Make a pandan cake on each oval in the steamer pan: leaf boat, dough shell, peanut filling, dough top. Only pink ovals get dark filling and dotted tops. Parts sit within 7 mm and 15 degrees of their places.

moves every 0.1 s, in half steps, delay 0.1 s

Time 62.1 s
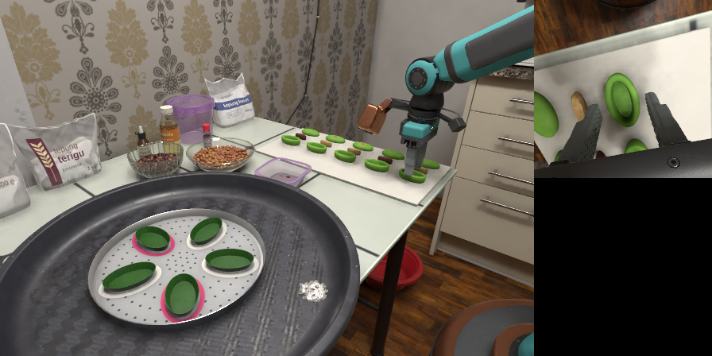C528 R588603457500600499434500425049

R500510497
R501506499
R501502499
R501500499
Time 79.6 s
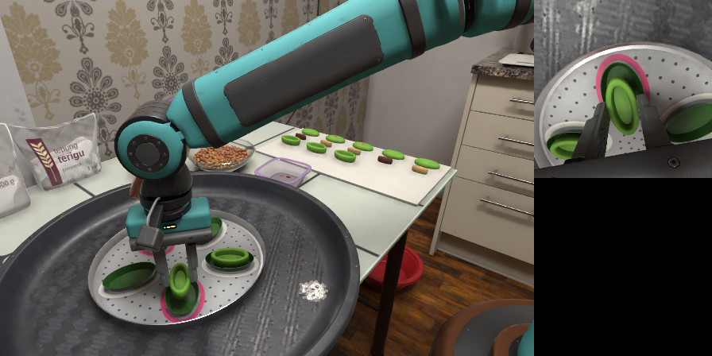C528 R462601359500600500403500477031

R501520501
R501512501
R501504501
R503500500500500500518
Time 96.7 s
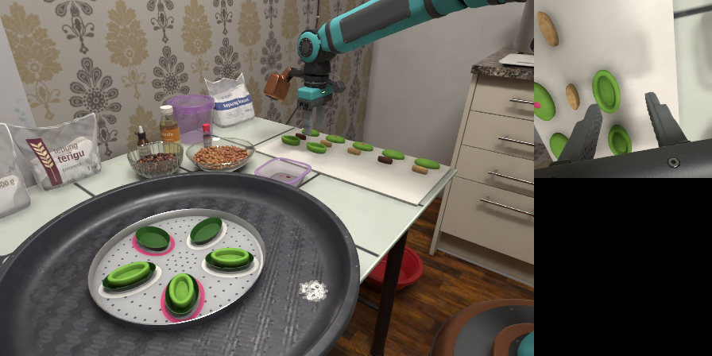C528 R531593502500600499435499424049

R514536517
R506520503
R501506499
hold
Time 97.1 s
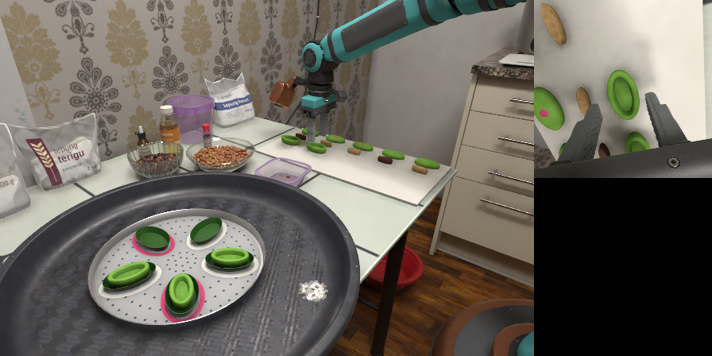C528 R533599504500600500434500425049

hold
R500496497500502500500
hold
R500502497
R500512497
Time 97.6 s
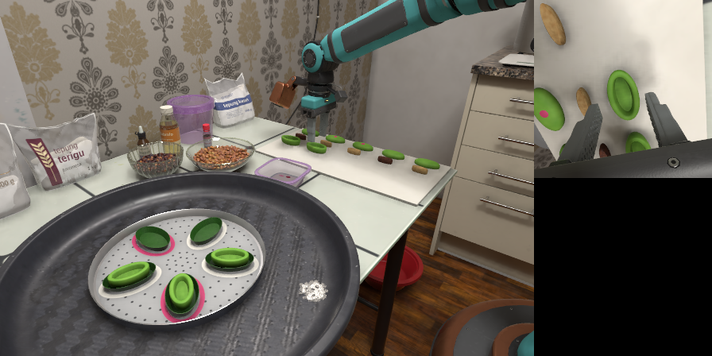C528 R533599504500600500433500425049

R500522497
R500526497
R500524497
R500520497
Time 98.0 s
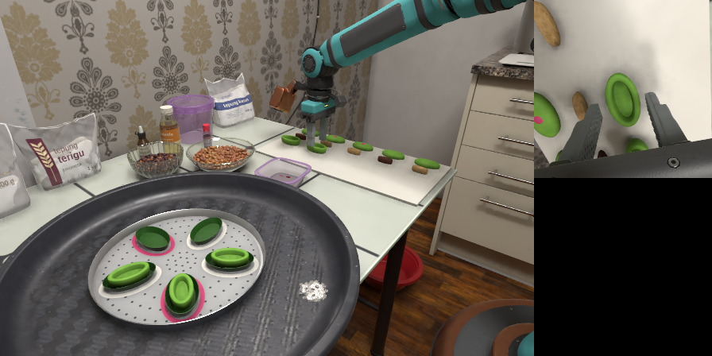C528 R533603504500600500433500425049

R500514497501498501493
R500508497
hold
hold
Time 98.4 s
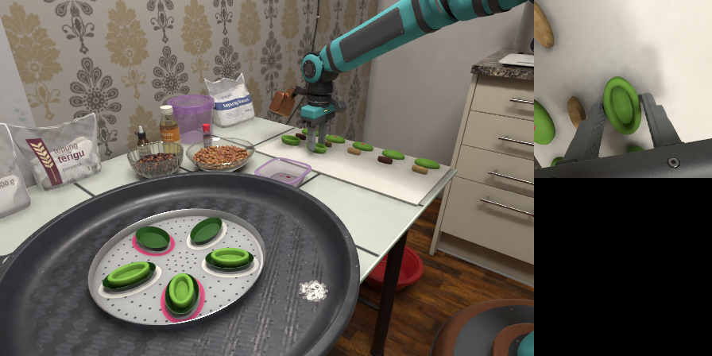C528 R533605504500600500434500425042

hold
R500498500500500500492
hold
hold
hold
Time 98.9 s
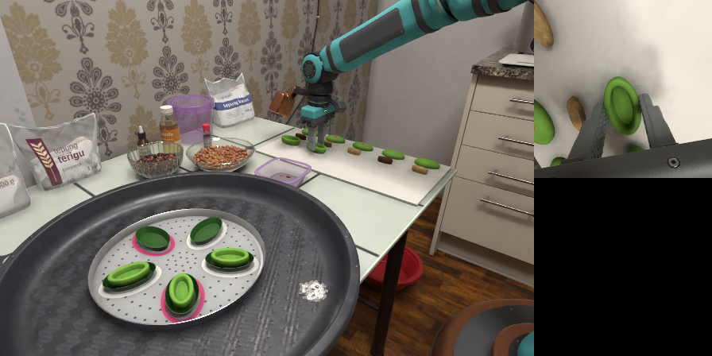C528 R533606504500600500434500425035

R500498497500500500493
hold
hold
hold
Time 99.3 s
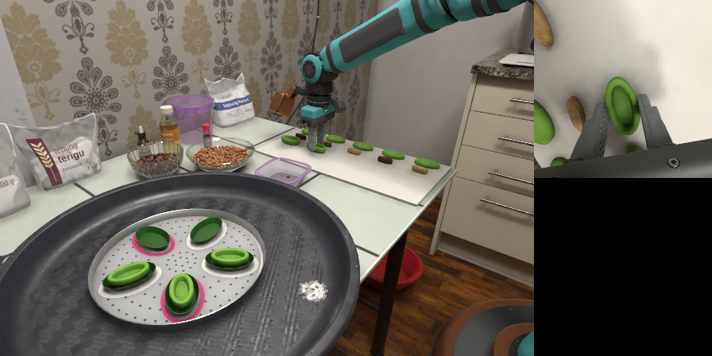C528 R533606504500600500434500425032

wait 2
R501486499
R500472497
R499444493500502500500
R493424484501506499500
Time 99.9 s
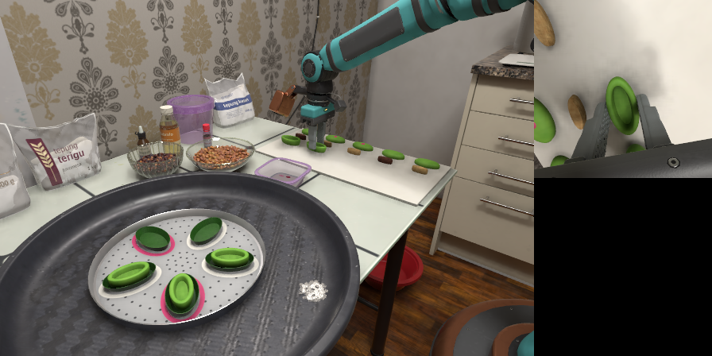C528 R533603504500600500434500425031

R478414460501514499500
R460418433500522500500
R442442406500530500500
R432468393500536500500
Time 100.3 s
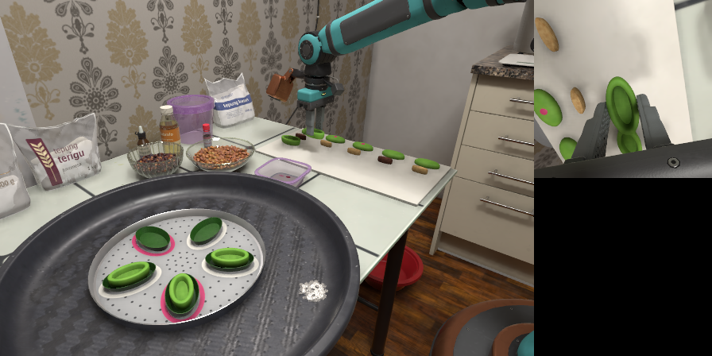C528 R528589497500600500427500431031

R429488388500538500500
R428496386500540500500
R428496386499538501500
R429496385499538501500
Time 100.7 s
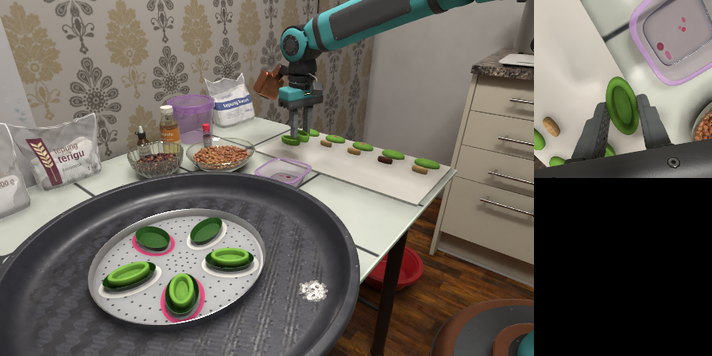C528 R515587477501600501413501450031

R429498385499538501500
R429498385500540500500
R428498386500540500500
R429498388500538500500
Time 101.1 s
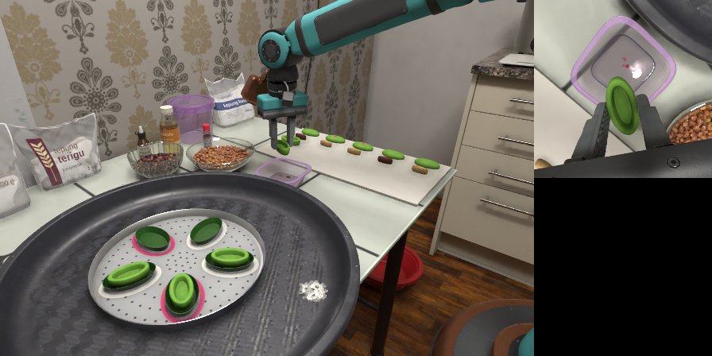C528 R502587457501600501404501472031

R429498388499538501500
R429498388499538501500
R428496386499540501500
R428498386499538501500
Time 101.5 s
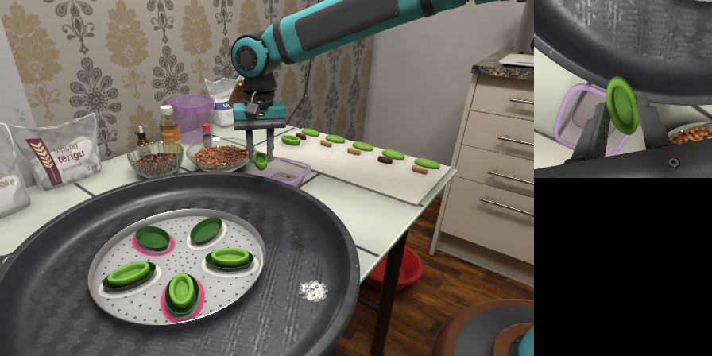C528 R489587437501600500400501496031

R428500386499538501500
R429502388499538501500
R430510389500538500500
R433522395500536500500
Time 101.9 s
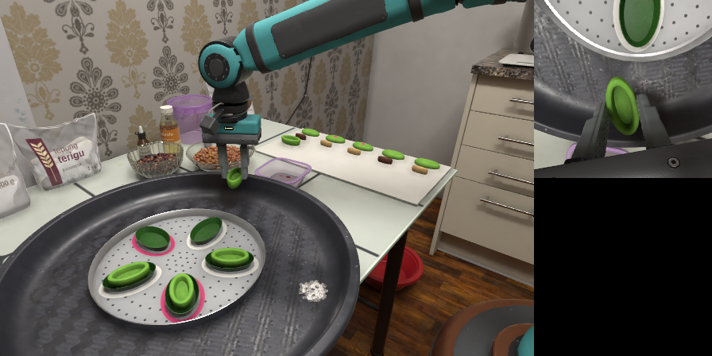C528 R476587417500600500402500520031

R444536412499530501500
R458546435499524501500
R479544462
R492534483499506501500
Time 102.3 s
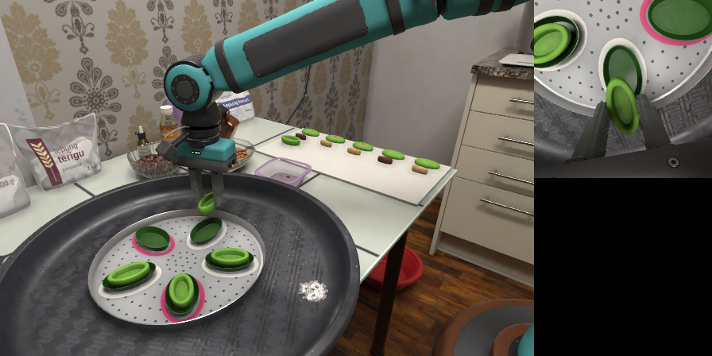C528 R466594402501600501407500537031

R499518496499502501500
hold
hold
hold
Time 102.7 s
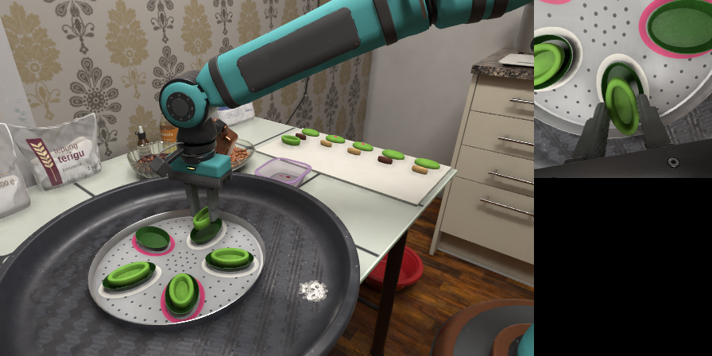C528 R465598401500600500408500539031

R503508500
R504520501
R504530501
R503528503
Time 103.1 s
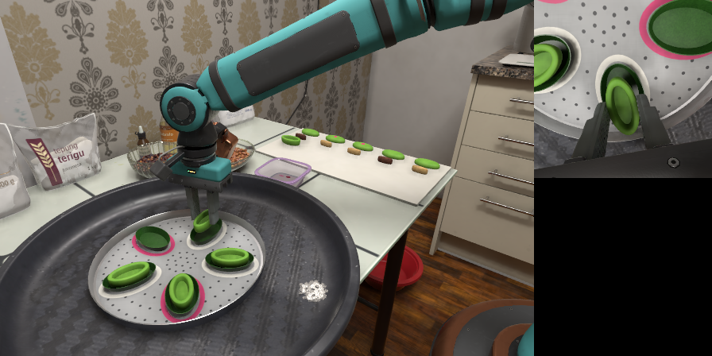C528 R466601401500600500408500539031

R501520501
R501512501
hold
R503500500500502500518
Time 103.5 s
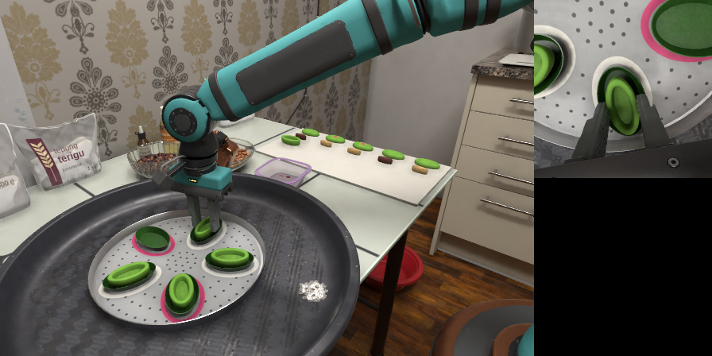C528 R466605401500600500408500539031

hold
hold
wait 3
R503486500
R503472503500498500500
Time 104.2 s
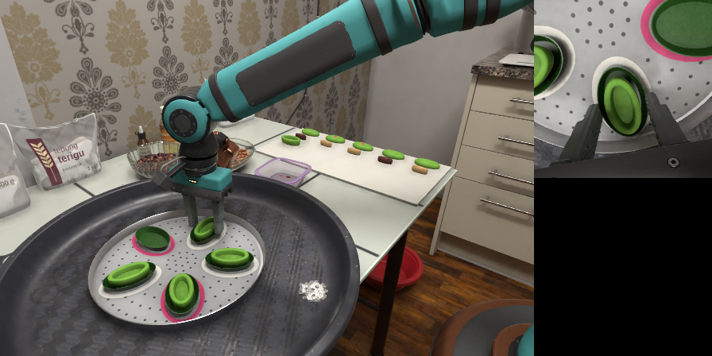C528 R466605401500600500408500540049

R506446511500496500500
R512428527500492500500
R526426558500482500500
R540440590500472500500
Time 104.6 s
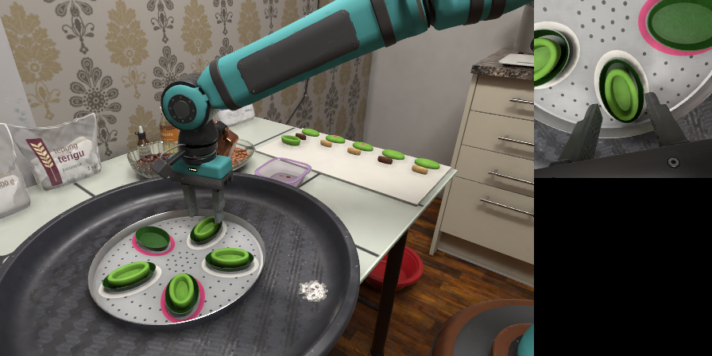C528 R467596404500600500407500537049

R548462615500464500500
R553478622500462500500
R552490625500462500500
R554496626500462500500
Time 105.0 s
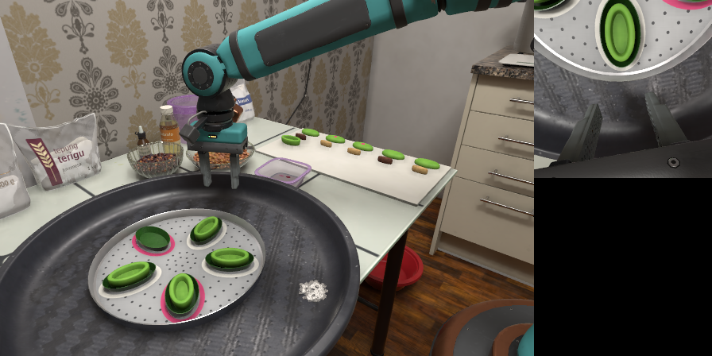C528 R475589423500600500401500516049

R554498626500460500500
R554498626501460501500
R552498625501460501500
R554498626501462501500
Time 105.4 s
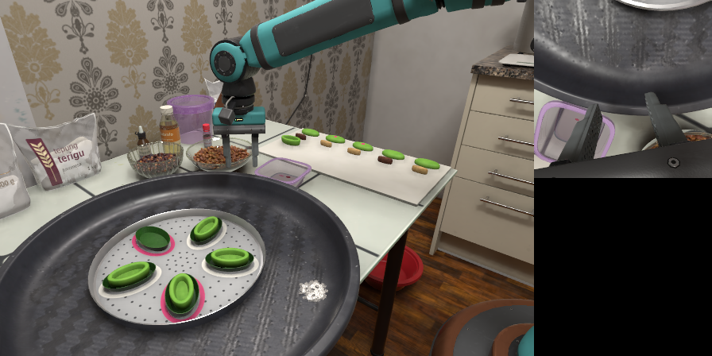C528 R484589446500600499400500491049

R554498626501460499500
R554498626501460499500
R552496625503460500500
R551496624501462501500
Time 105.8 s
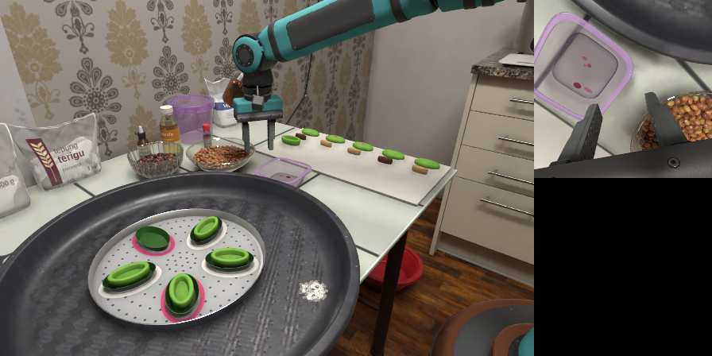C528 R493589468500600499406500467049

R551498624501462501500
R552498625500460500500
R554498624501460499500
R554498624501460499500
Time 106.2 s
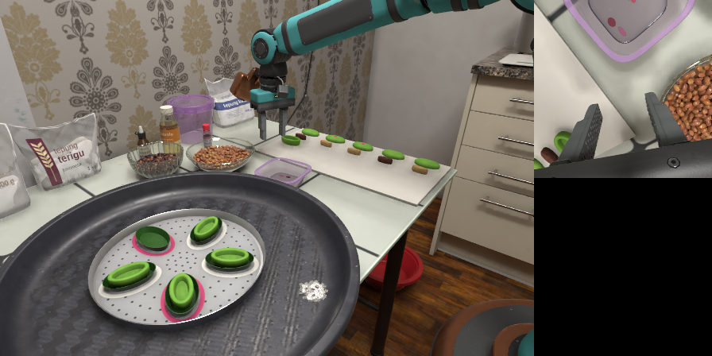C528 R503589490500600499416499445049

R553504622503462500500
R548512618501464501500
R541528599500468500500
R532540575500476500500
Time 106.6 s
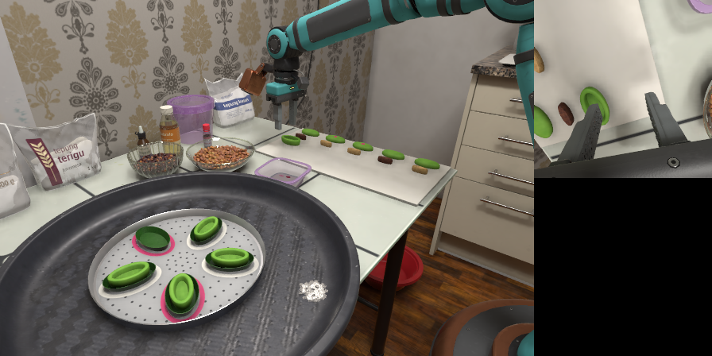C528 R512591512500600499431499427049

R519542543501486499500
R510534518
R503518503
R501506499
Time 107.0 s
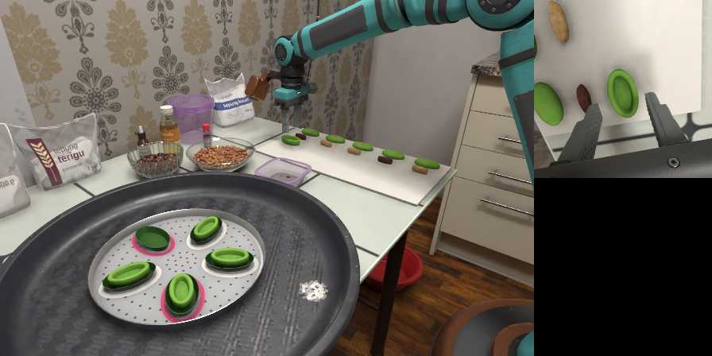C528 R515598520500600499438500422049

hold
hold
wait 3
R499496496
hold
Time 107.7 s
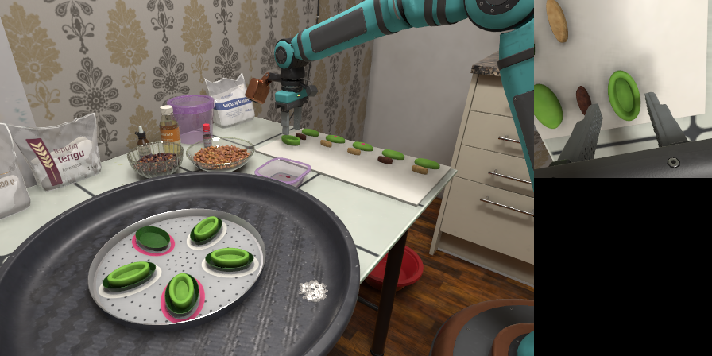C528 R515599520500600500438500422049

hold
R500498497
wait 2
R500506497501498501500
R500514497
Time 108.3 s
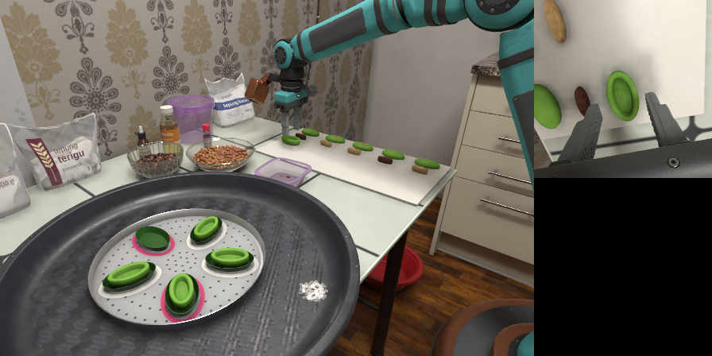C528 R515599520500600500438500422049

R500524497
R500526497
R500522497
R500516497500498500493
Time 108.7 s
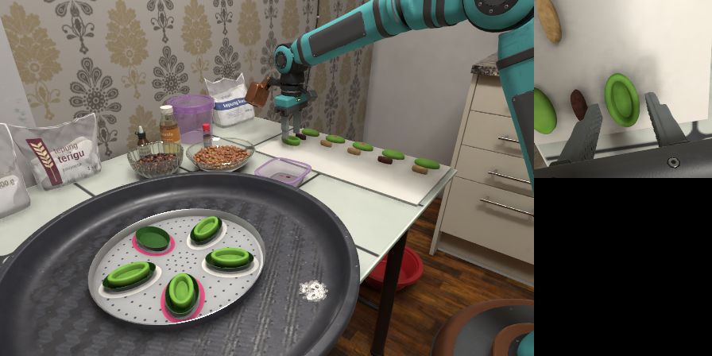C528 R515603520500600500438500421049

R501508499
R501506499
hold
R500500497500502500492
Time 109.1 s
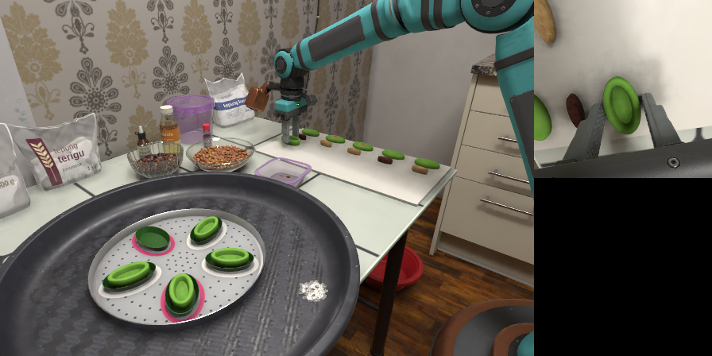C528 R515605520500600500439500421042

hold
hold
hold
R501496499500500500494
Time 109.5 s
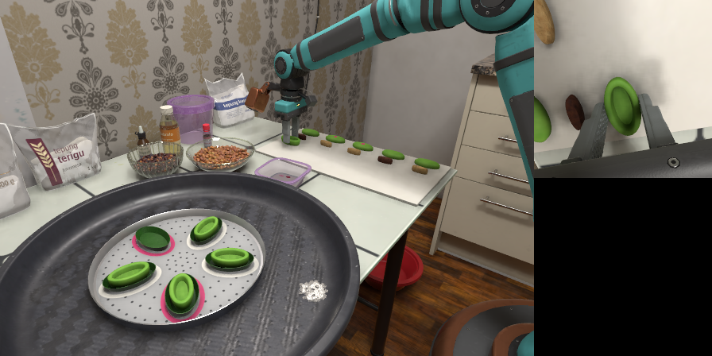C528 R515606520500600500438500421035

hold
hold
hold
R500486497
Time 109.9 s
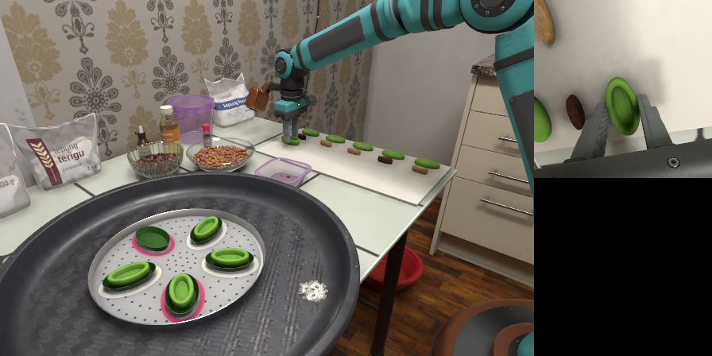C528 R515606520500600500438500421032

R500472497503500500500
R497444494
R493424484
R478412460
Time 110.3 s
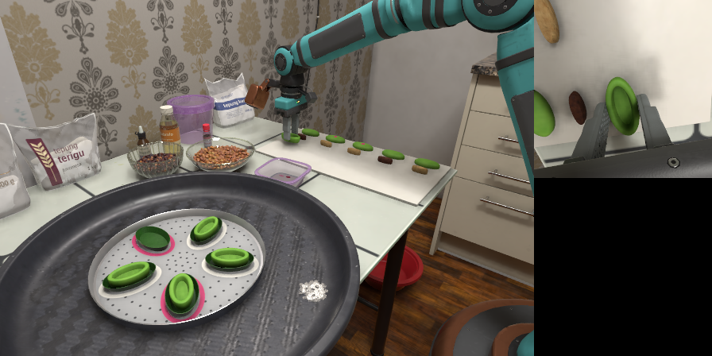C528 R514600520500600501438501421031

R462420433
R446442408
R439468392
R435486385
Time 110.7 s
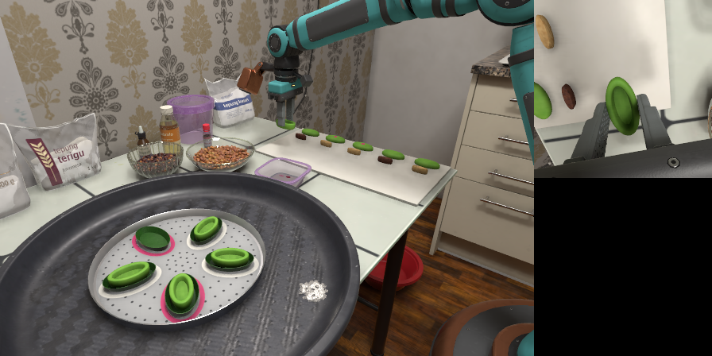C528 R507588508500600501438501421032

R433494383499502501500
R433496383
R433498383
R432498385500502500500
